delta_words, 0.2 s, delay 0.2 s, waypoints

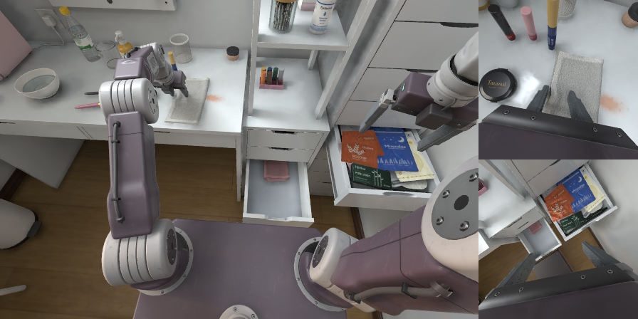R 337 371 290, 7 98 16, 91 0 -41, 110. L -244 599 684, 3 89 45, 100 0 -8, 46. Camera 1375, 0 85 52, 100 0 0

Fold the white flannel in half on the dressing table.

R near 1 tipaway 0 L right 4 up 16 tipaway 0 open 26
